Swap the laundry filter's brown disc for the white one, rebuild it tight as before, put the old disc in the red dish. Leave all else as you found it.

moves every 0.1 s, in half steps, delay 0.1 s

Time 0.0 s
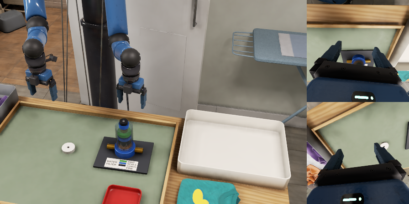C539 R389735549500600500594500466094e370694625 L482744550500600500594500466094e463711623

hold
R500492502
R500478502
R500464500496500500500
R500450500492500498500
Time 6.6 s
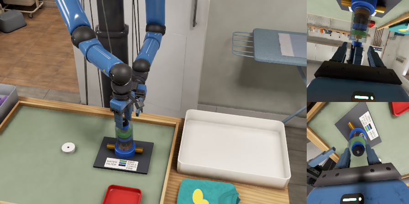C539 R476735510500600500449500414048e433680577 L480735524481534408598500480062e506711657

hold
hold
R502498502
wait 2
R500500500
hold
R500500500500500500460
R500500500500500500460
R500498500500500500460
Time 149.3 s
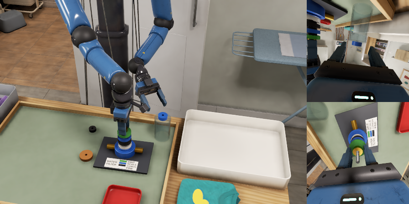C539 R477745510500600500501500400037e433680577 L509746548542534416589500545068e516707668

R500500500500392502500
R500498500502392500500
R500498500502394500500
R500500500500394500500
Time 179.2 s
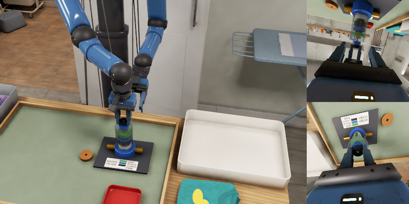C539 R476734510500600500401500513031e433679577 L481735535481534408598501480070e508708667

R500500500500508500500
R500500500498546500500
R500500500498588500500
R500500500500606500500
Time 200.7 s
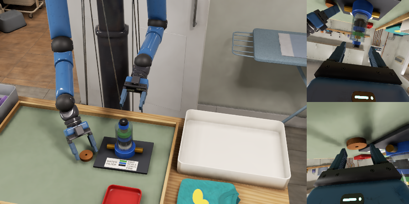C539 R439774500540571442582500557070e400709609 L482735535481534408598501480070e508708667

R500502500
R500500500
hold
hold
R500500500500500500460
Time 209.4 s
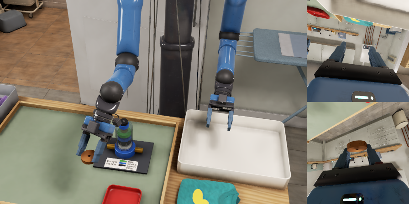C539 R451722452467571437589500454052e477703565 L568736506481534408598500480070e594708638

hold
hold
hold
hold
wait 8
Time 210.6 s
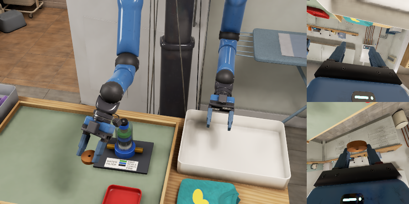C539 R451722451467571437589500454052e477703565 L568735506481534408598500480070e594708638

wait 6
R514500498
R532502494500502500500
R554504489
R572508483500504500500
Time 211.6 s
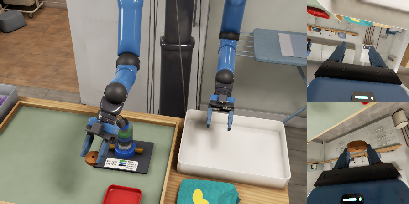C539 R458723450467571438588500453052e480702564 L568735506481534408598500480070e594708638

R586520481500506500500
R590538481500506500500
R574566485
R548586491
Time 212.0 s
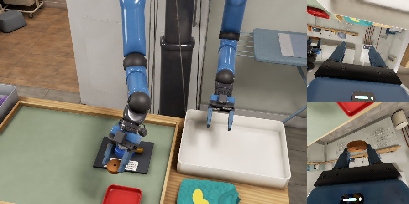C539 R476732446464571439586500449052e487700560 L568736506481534408598500480070e594708638

R524600496
R508604500
R500596502
R498582502
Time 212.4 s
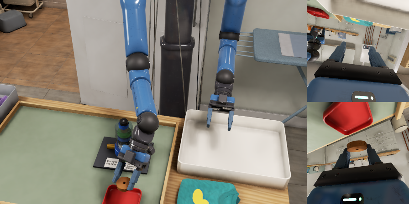C539 R479754445464571439586500449052e488699559 L568735506481534408598500480070e594708638

R498560500
R500540500
R500520502
R500506502
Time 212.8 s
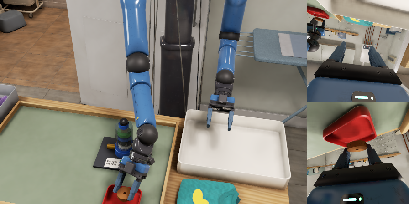C539 R479764445464571439586500449052e489697556 L568736506481535408598500480070e594708638

hold
hold
hold
hold
R496512502
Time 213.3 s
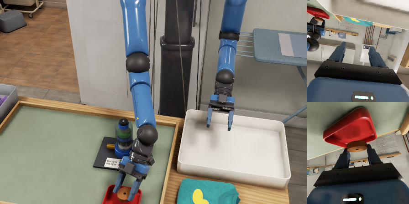C539 R479764445464571439586500449052e489697556 L568735506481534408598500480070e594708638

R494526504
R494536504
R498538502
R500530500
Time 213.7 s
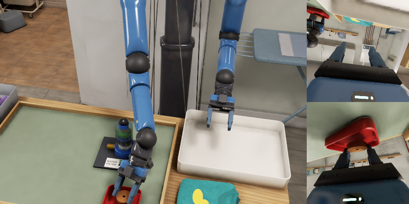C539 R478771446464571439586500449052e489695553 L568735506481534408598500480070e594708638

R502520500
hold
hold
R500500502
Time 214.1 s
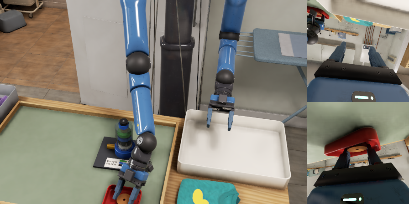C539 R478774446464571439586500449052e489693551 L568735506481534408598500480070e594708638

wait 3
R498500500
hold
R498502500
hold
hold
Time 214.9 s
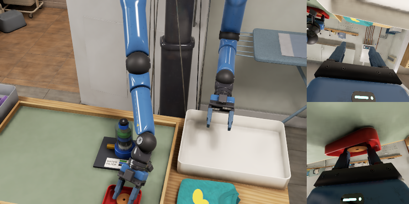C539 R478774446464571439586500449052e489693551 L568735506481534408598500480070e594708638

R498502500500500500510
hold
hold
hold
R500494498
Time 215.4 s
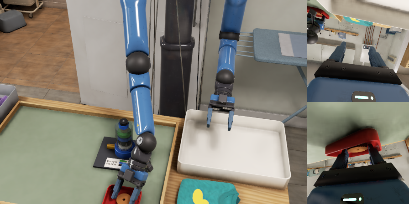C539 R478774446464571439586500449062e489693551 L568735506481534408598500480070e594708638

R500480500
R502460500
R502434504
R504412508
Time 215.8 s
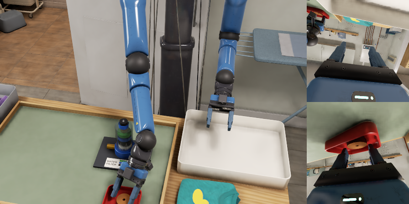C539 R478768446464571439586500449062e488698557 L568735506481534408598500480070e594708638

R510404518
R514408522
R512428520
R508450514
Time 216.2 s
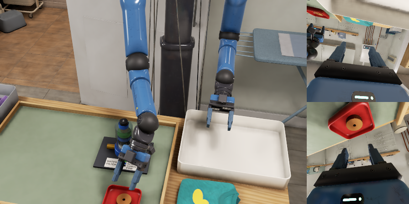C539 R480748450465571439586500450062e488703565 L568735506481534408598500480070e594708638

R504474506
R500492502
R500498500
hold
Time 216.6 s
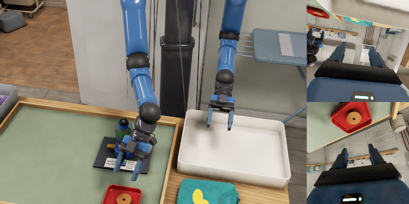C539 R481743451464571439586500450062e488703566 L568735506481534408598500480070e594708638

hold
hold
hold
hold
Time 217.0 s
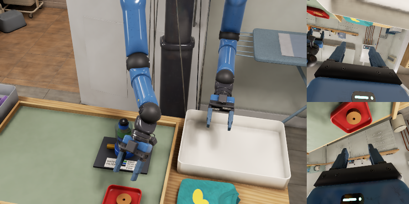C539 R481743451464571439586500449062e488703566 L568735506481534408598500480070e594708638

hold
hold
hold
hold
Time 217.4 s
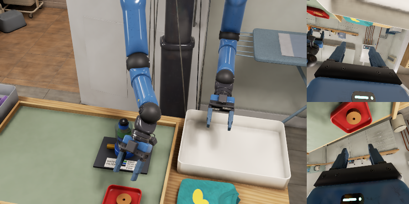C539 R481743451464571439586500449062e488703566 L568735506481534408598500480070e594708638

done
